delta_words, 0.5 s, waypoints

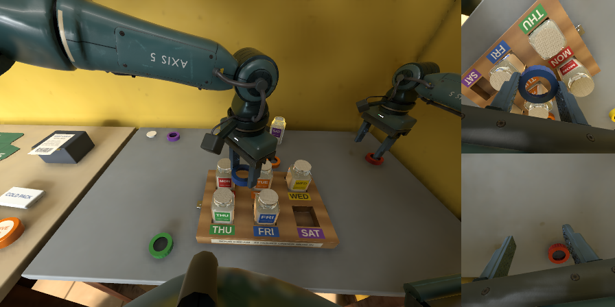R 436 338 425, -1 100 -1, -18 1 98, 70. L 28 285 260, -1 100 1, -58 -1 82, 52. Base. Head -8 41. Camera 445, 0 66 75, 100 0 0

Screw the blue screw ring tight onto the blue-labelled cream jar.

R right 92 down 37 away 38 ccw 3 L right 58 down 7 near 29 ccw 8 close 9 B500500500
